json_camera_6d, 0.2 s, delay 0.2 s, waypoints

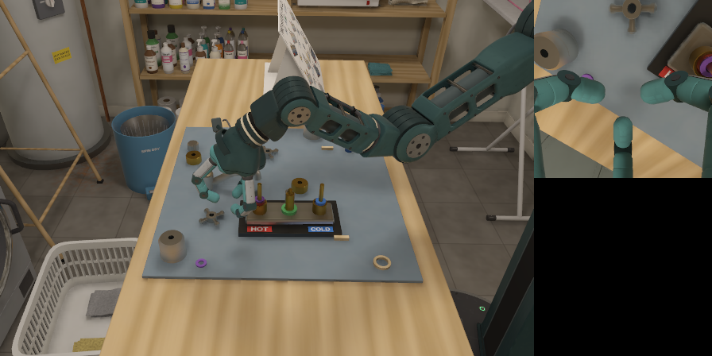R -73 49 899, -21 80 56, 98 16 13, 35, tips 0 -26 137, 22 13 136, -22 13 137. Base. Camera 680, 1 -80 -60
{"arm": {"position": [-0.073, 0.049, 0.899], "rotation": [-0.015, -0.579, 0.815, 0.978, 0.160, 0.132], "gripper": 0.035, "thumb": [0.000, -0.026, 0.137], "index": [0.022, 0.013, 0.136], "middle": [-0.022, 0.013, 0.137]}, "base": [0.000, 0.000, 0.000]}

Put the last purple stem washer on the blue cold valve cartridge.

{"arm": {"position": [-0.123, 0.124, 0.880], "rotation": [-0.221, -0.580, 0.784, 0.894, 0.202, 0.401], "gripper": 0.035, "thumb": [0.000, -0.026, 0.137], "index": [0.023, 0.013, 0.137], "middle": [-0.022, 0.013, 0.137]}, "base": [0.000, 0.000, 0.000]}
